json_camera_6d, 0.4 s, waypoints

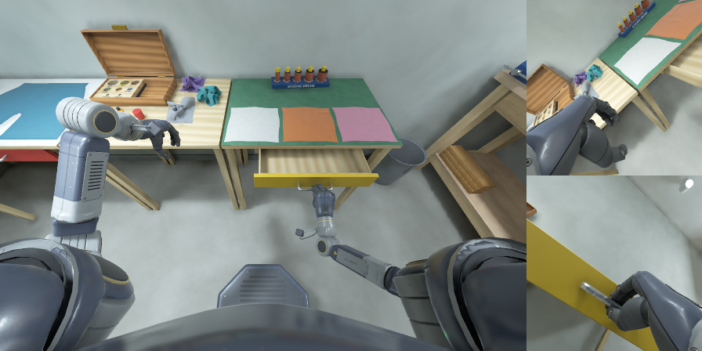R 221 53 753, 0 -52 86, 0 -86 -52, 0, tips 16 42 123, 22 49 124, 5 43 121, -10 43 56, -22 42 51. L -301 -87 572, 0 56 83, -17 82 -55, 40, tips 15 -19 124, 24 -74 126, 6 -74 125, -10 -40 66, -21 -39 60. Base. Head 0 56. Camera 1399, 0 -56 -83
{"right": {"position": [0.221, 0.053, 0.753], "rotation": [-1.000, -0.001, 0.000, 0.001, -0.855, -0.518], "gripper": 0.000, "thumb": [0.016, 0.042, 0.123], "index": [0.022, 0.049, 0.124], "middle": [0.005, 0.043, 0.121], "ring": [-0.010, 0.043, 0.056], "little": [-0.022, 0.042, 0.051]}, "left": {"position": [-0.301, -0.087, 0.572], "rotation": [0.986, 0.138, -0.093, -0.167, 0.820, -0.548], "gripper": 0.040, "thumb": [0.015, -0.019, 0.124], "index": [0.024, -0.074, 0.126], "middle": [0.006, -0.074, 0.125], "ring": [-0.010, -0.040, 0.066], "little": [-0.021, -0.039, 0.060]}, "base": [0.000, 0.000, 0.000], "head": [-0.001, 0.978]}

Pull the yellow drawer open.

{"right": {"position": [0.221, 0.053, 0.750], "rotation": [-1.000, 0.007, -0.005, -0.004, -0.856, -0.517], "gripper": 0.000, "thumb": [0.022, 0.074, 0.106], "index": [0.017, 0.028, 0.111], "middle": [0.004, 0.033, 0.113], "ring": [-0.010, 0.044, 0.055], "little": [-0.021, 0.041, 0.052]}, "left": {"position": [-0.301, -0.087, 0.572], "rotation": [0.986, 0.138, -0.093, -0.167, 0.820, -0.548], "gripper": 0.041, "thumb": [0.015, -0.019, 0.124], "index": [0.024, -0.074, 0.126], "middle": [0.006, -0.074, 0.125], "ring": [-0.010, -0.040, 0.066], "little": [-0.021, -0.039, 0.060]}, "base": [-0.013, 0.000, 0.000], "head": [0.000, 0.978]}
